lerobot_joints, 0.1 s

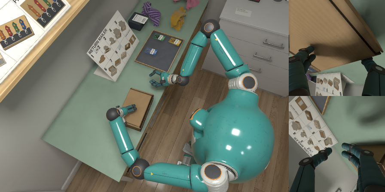R joints 113 63 -126 133 17 -69 -24, 509 -204 983, 85 -2 -53, -45 49 -74, 24, tips 0 -21 145, 12 20 147, -12 20 147. L joints 72 34 -47 69 83 -79 -94, 577 54 923, 7 -44 -89, 71 65 -27, 112, tips 0 65 146, 12 -65 146, -12 -64 147. Torso joints 485. Base. Camera 228 366 2032, 23 -37 -90, -90 -43 -5
{"right_j1.pos": 112.9, "right_j2.pos": 62.8, "right_j3.pos": -125.7, "right_j4.pos": 132.9, "right_j5.pos": 16.7, "right_j6.pos": -68.6, "right_j7.pos": -24.3, "right_grip.pos": 19, "right_thumb_x.pos": 0.0, "right_thumb_y.pos": -21.1, "right_thumb_z.pos": 145.5, "right_index_x.pos": 11.5, "right_index_y.pos": 20.2, "right_index_z.pos": 147.1, "right_middle_x.pos": -11.5, "right_middle_y.pos": 19.6, "right_middle_z.pos": 146.9, "left_j1.pos": 72.0, "left_j2.pos": 34.2, "left_j3.pos": -47.2, "left_j4.pos": 68.6, "left_j5.pos": 83.4, "left_j6.pos": -78.6, "left_j7.pos": -93.5, "left_grip.pos": 89, "left_thumb_x.pos": 0.0, "left_thumb_y.pos": 64.6, "left_thumb_z.pos": 145.6, "left_index_x.pos": 11.5, "left_index_y.pos": -64.7, "left_index_z.pos": 146.3, "left_middle_x.pos": -11.5, "left_middle_y.pos": -63.7, "left_middle_z.pos": 146.6, "t1.pos": 484.5, "forward.pos": 0.0, "left.pos": 0.0, "turn_left.pos": 0.0}

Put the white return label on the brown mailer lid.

{"right_j1.pos": 106.5, "right_j2.pos": 71.4, "right_j3.pos": -124.3, "right_j4.pos": 130.6, "right_j5.pos": 6.3, "right_j6.pos": -65.8, "right_j7.pos": -33.1, "right_grip.pos": 24, "right_thumb_x.pos": 0.0, "right_thumb_y.pos": -24.0, "right_thumb_z.pos": 145.4, "right_index_x.pos": 11.5, "right_index_y.pos": 23.0, "right_index_z.pos": 147.1, "right_middle_x.pos": -11.5, "right_middle_y.pos": 23.3, "right_middle_z.pos": 146.9, "left_j1.pos": 71.9, "left_j2.pos": 34.2, "left_j3.pos": -47.4, "left_j4.pos": 68.7, "left_j5.pos": 82.9, "left_j6.pos": -78.4, "left_j7.pos": -93.7, "left_grip.pos": 77, "left_thumb_x.pos": 0.0, "left_thumb_y.pos": 63.7, "left_thumb_z.pos": 145.5, "left_index_x.pos": 11.5, "left_index_y.pos": -54.9, "left_index_z.pos": 148.2, "left_middle_x.pos": -11.5, "left_middle_y.pos": -64.2, "left_middle_z.pos": 146.2, "t1.pos": 484.6, "forward.pos": 0.2, "left.pos": -0.1, "turn_left.pos": 0.0}
